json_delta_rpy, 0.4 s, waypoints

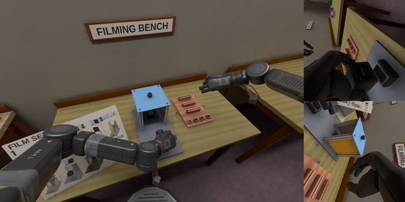R 550 -316 271, 60 9 -79, -12 99 2, 18, tips 15 30 124, 24 63 125, 6 64 125, -10 40 66, -21 39 60. L 346 -73 122, 62 13 -78, -20 98 0, 53, tips 15 -9 125, 24 -77 126, 6 -77 125, -10 -42 56, -22 -41 51. Base. Head -2 46. Camera 73 -6 695, 69 -2 -72, -4 -100 0

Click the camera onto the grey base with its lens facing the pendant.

{"right": {"position": {"x": 0.1, "y": 0.9, "z": 0.3}, "rotation": {"roll": -0.1, "pitch": -0.1, "yaw": 0.5}, "thumb": {"thumb_x": 0.0, "thumb_y": 0.1, "thumb_z": 0.0}, "index": {"index_x": 0.0, "index_y": 0.1, "index_z": 0.0}, "middle": {"middle_x": 0.0, "middle_y": 0.1, "middle_z": 0.0}, "ring": {"ring_x": 0.0, "ring_y": 0.0, "ring_z": -0.1}, "little": {"little_x": 0.4, "little_y": 0.5, "little_z": -0.3}}, "left": {"position": {"x": -2.0, "y": 0.1, "z": -22.0}, "rotation": {"roll": 0.1, "pitch": 0.0, "yaw": 2.0}, "grip": 0.40, "thumb": {"thumb_x": 0.4, "thumb_y": -17.0, "thumb_z": -1.2}, "index": {"index_x": -0.9, "index_y": 8.5, "index_z": -1.1}, "middle": {"middle_x": -0.4, "middle_y": 8.4, "middle_z": -1.9}, "ring": {"ring_x": -0.1, "ring_y": -0.3, "ring_z": -0.1}, "little": {"little_x": 0.4, "little_y": 0.0, "little_z": -0.1}}, "base": {"forward": 0.3, "left": 0.2, "turn_left": 0.0}, "head": {"pan": -0.3, "tilt": 0.0}}
